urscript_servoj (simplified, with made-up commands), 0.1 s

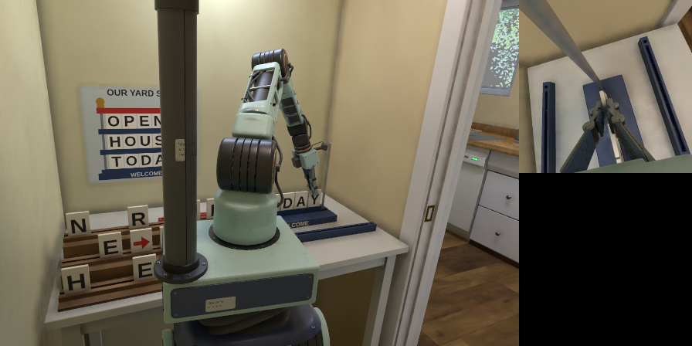R joints 22 54 -15 77 -8 37 -121, 560 -409 120, 5 -36 -93, -99 -13 0, 7. Torso joints 433. Base. Camera -584 154 572, 92 -27 -30, -26 -96 6
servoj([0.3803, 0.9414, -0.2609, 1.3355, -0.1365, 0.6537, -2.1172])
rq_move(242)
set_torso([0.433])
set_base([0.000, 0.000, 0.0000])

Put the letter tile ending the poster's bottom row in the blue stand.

servoj([0.3816, 0.9528, -0.2597, 1.3313, -0.1370, 0.6471, -2.1144])
rq_move(255)
